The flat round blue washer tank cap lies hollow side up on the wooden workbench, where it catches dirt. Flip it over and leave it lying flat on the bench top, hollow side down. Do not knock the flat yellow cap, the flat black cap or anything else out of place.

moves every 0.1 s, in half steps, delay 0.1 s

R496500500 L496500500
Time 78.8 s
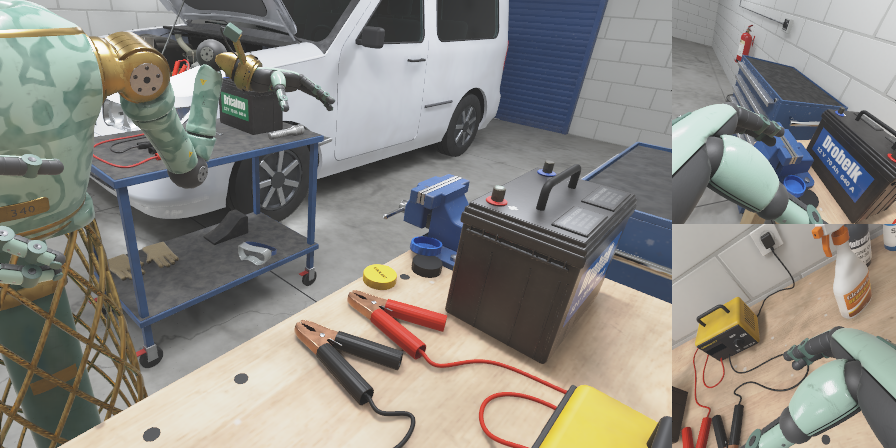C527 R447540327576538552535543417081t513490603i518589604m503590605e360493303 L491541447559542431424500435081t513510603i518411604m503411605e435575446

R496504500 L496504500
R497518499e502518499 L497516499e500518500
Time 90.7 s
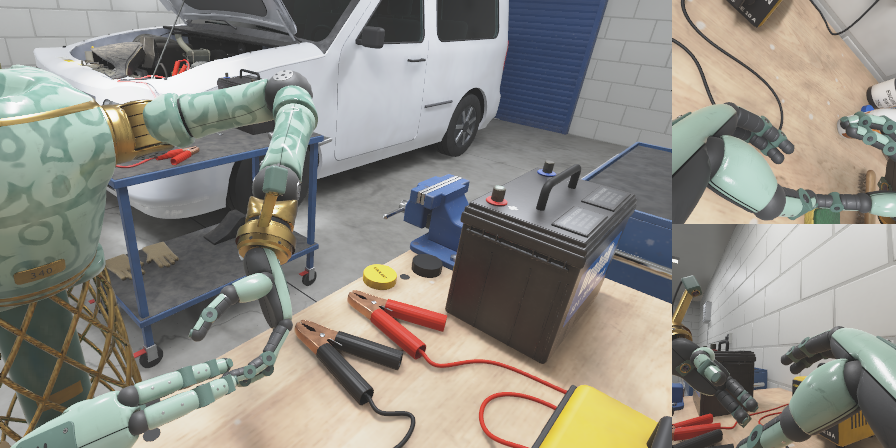C527 R474571313547540579578439485075t513495605i518583606m504583605e386568301 L479572326443518420435431531037t513485605i518436605m503435605e484532421

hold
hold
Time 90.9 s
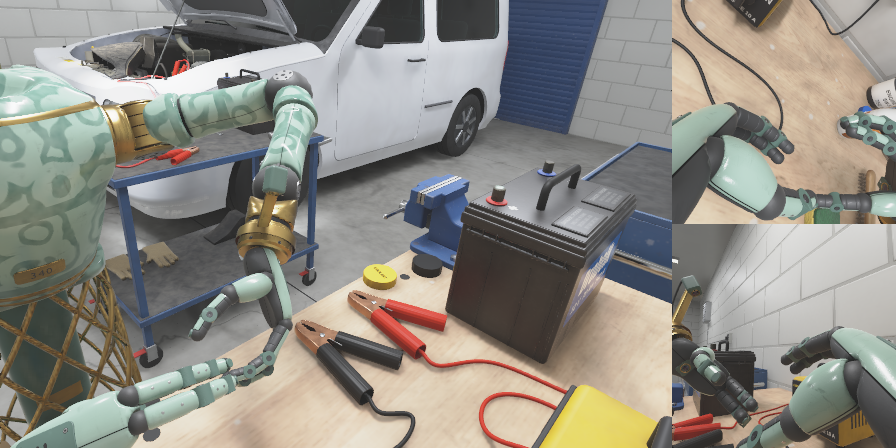C527 R474571313547540579578439485075t513495605i518583606m504583605e386568301 L479572326443518420435431531037t513485605i518436605m503435605e484532421

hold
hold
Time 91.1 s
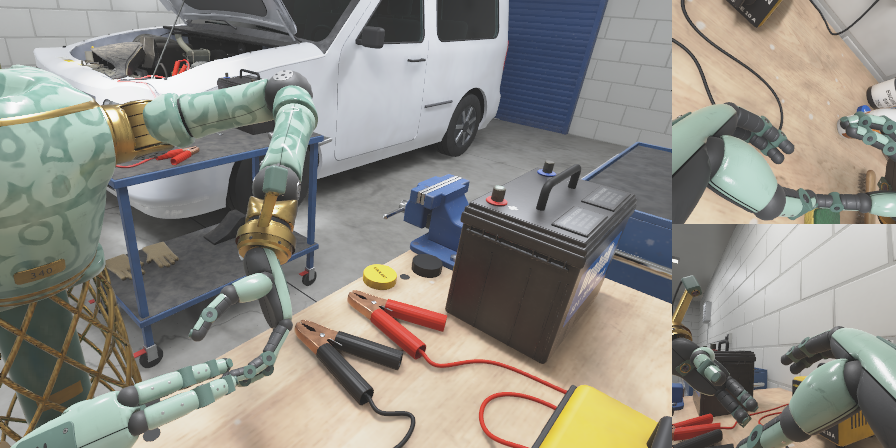C527 R474571313547540579578439485075t513495605i518583606m504583605e386568301 L479572326443518420435431531037t513485605i518436605m503435605e484532421

R485494502 L498496513t500504500i500497500m500497500
R473488501 L503490526t500512500i500488500m500488500
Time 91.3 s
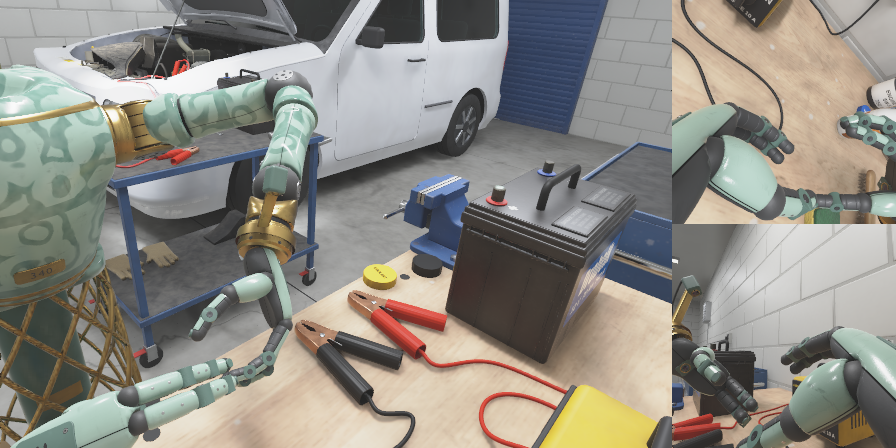C527 R474571313547540579578439485075t513495605i518583606m504583605e385568301 L479572326443518420435431531037t513486605i518436605m503435605e484533423

R463482503 L507484540t500518500i500482500m500482500
R454478503 L511482547
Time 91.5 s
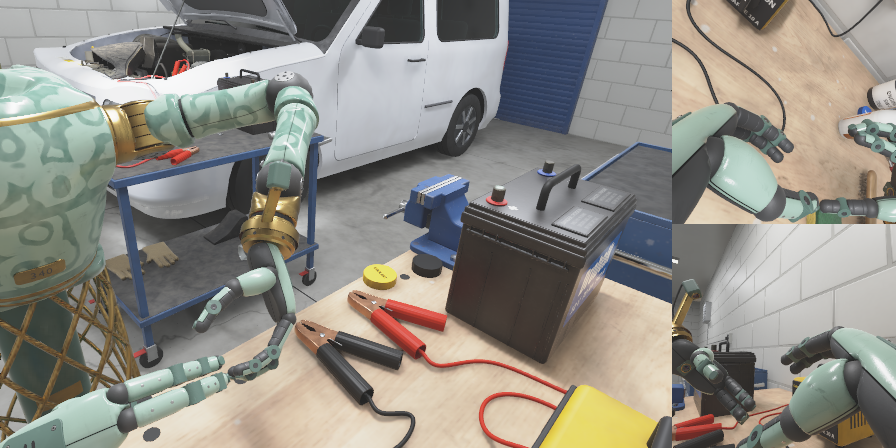C527 R472570313547540579578439485075t513495605i518583606m504583605e383568300 L480571328443518420435431531045t512489605i518432606m503431606e484533425

R451478503 L513480550
R453478502 L513480550e489506541
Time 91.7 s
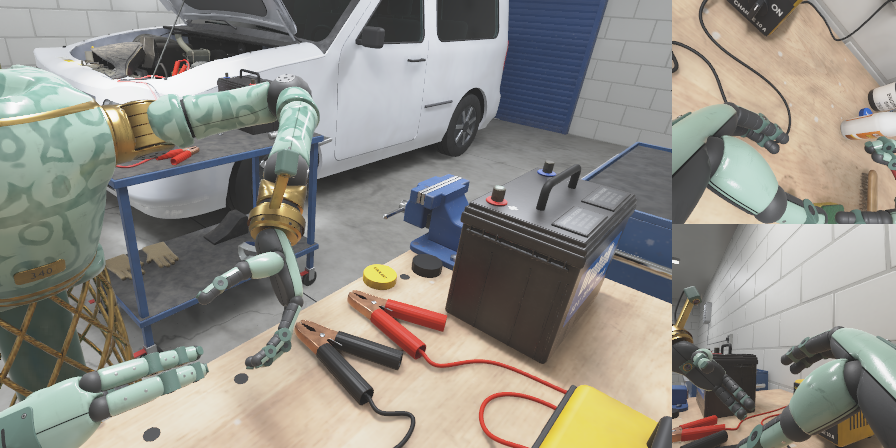C527 R466567314547540579578439485075t513495605i518583606m504583605e375567297 L482569335443518420435431531072t512503605i518418606m503418606e482537434

R453478502 L513482548
R453478499 L513482548
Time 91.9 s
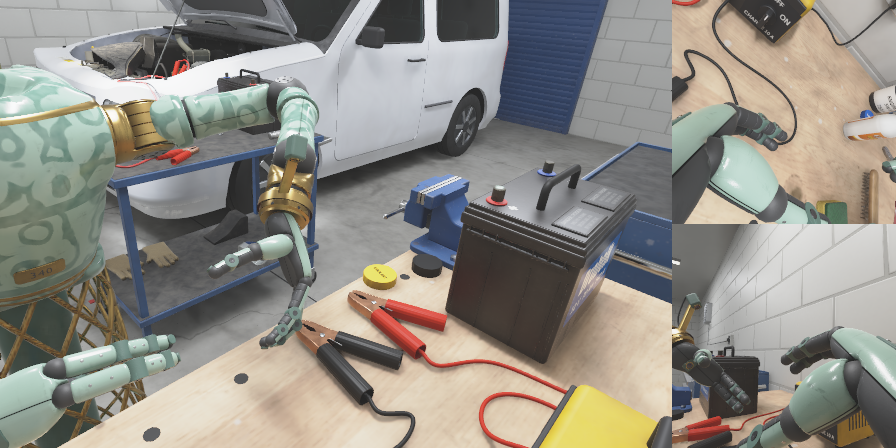C527 R462566314547540579578439485075t513495605i518583606m504583605e372566297 L483567339443518420435431531074t512504605i518417605m503417605e481537436

R456480500 L511482544
R462484501 L509484541
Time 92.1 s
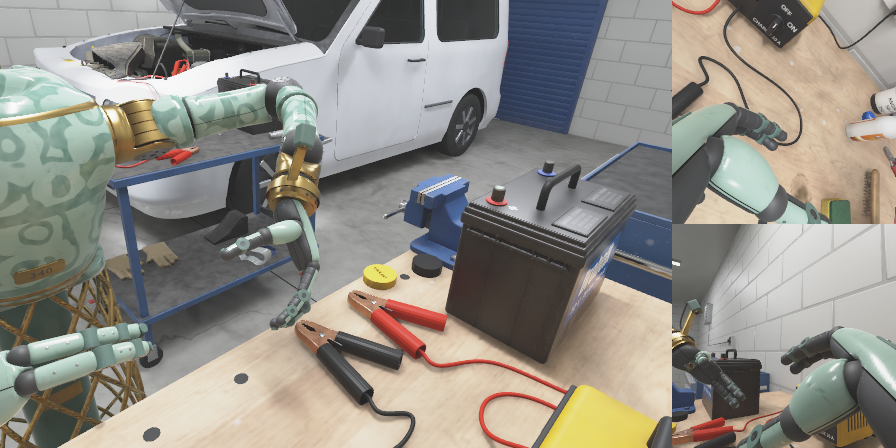C527 R457563314547540579578439485075t513495605i518583606m504583605e367565296 L485565345443518420435431531074t512504605i518417605m503417605e480538441

R470488501 L508488530
R479490500 L505492520
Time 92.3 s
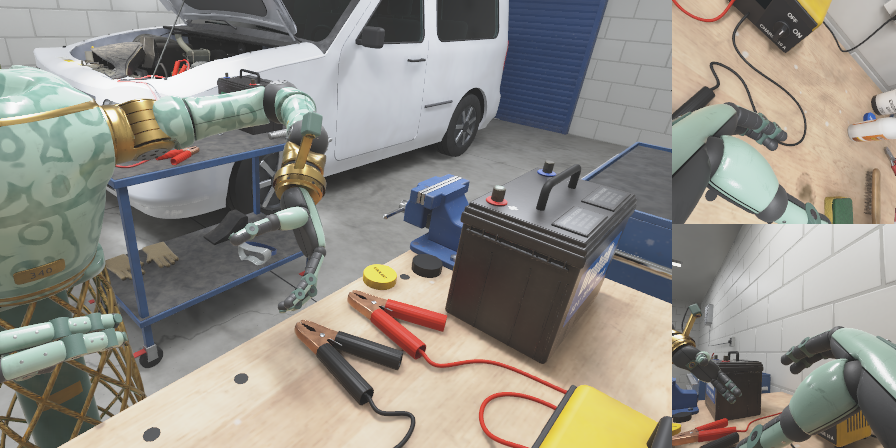C527 R453561314547540579578439485075t513495605i518583606m504583605e363564295 L487563349443518420435431531074t512504605i518417605m503417605e478540445

L500496509
R496498500
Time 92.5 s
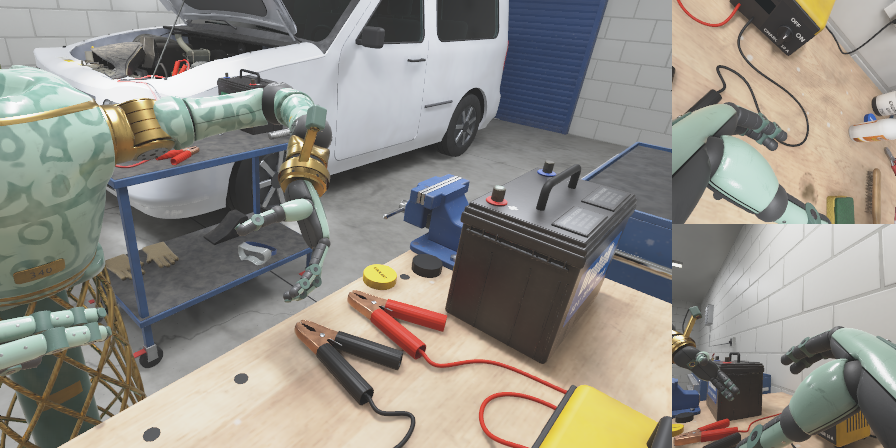C527 R451560314547540579578439485075t513495605i518583606m504583605e361564295 L488562352443518420435431531074t512504605i518417605m503417605e477541447

hold
hold
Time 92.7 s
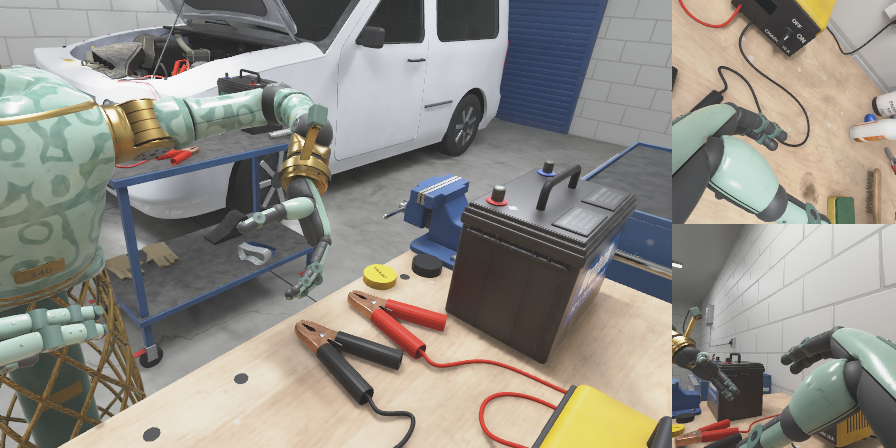C527 R451560313547540579578439485075t513495605i518583606m504583605e361563295 L488562352443518420435431531074t512504605i518417605m503417605e477541447

hold
hold
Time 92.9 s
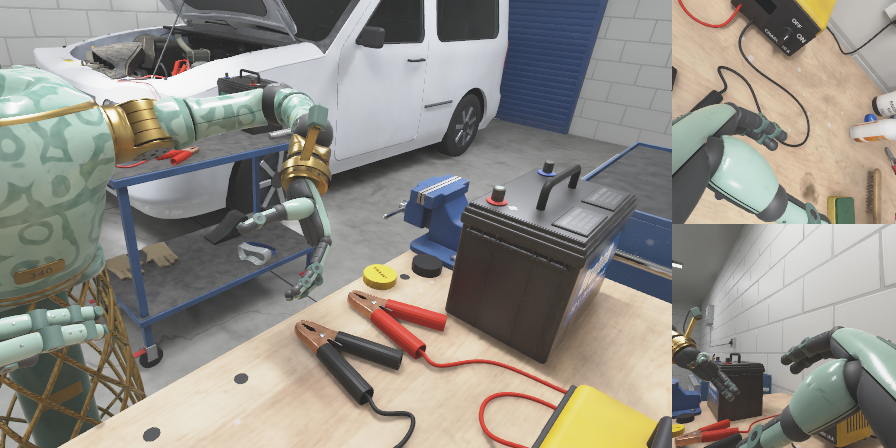C527 R451560313547540579578439485075t513495605i518583606m504583605e361563295 L488562352443518420435431531074t512504605i518417605m503417605e477541447

R494500501 L497500502
R492500502 L498500504
hold
